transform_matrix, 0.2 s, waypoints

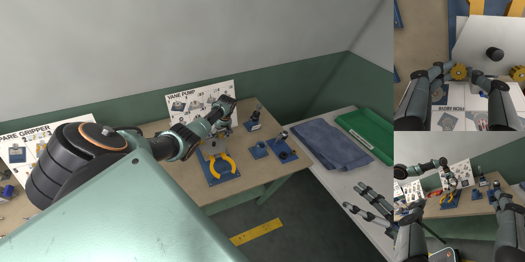R 600 -176 1147, 16 97 -16, 92 -21 -33, 126, tips 0 -75 146, 12 74 147, -12 74 147. L 596 368 969, 0 0 -100, -90 43 0, 21, tips 0 20 145, 12 -18 146, -12 -18 146. Base. Head 46 51. Camera 109 55 1701, 44 45 -77, 72 -70 0
right matrix: 0.349 0.923 0.162 0.600 0.093 -0.206 0.974 -0.176 0.932 -0.325 -0.157 1.147; gripper: 0.126; thumb: 0.000 -0.075 0.146; index: 0.012 0.074 0.147; middle: -0.012 0.074 0.147
left matrix: -0.427 -0.904 0.002 0.596 -0.904 0.427 0.003 0.368 -0.004 0.000 -1.000 0.969; gripper: 0.021; thumb: 0.000 0.020 0.145; index: 0.012 -0.018 0.146; middle: -0.012 -0.018 0.146
base: 0.000 0.000 0.000
head: 0.799 0.883

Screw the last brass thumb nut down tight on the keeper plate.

right matrix: 0.348 0.923 0.162 0.600 0.092 -0.206 0.974 -0.177 0.933 -0.325 -0.157 1.147
left matrix: -0.817 -0.576 0.002 0.596 -0.576 0.817 0.002 0.367 -0.003 0.000 -1.000 0.969; gripper: 0.006; thumb: 0.000 0.003 0.138; index: 0.012 -0.004 0.141; middle: -0.012 -0.007 0.142
head: 0.795 0.884
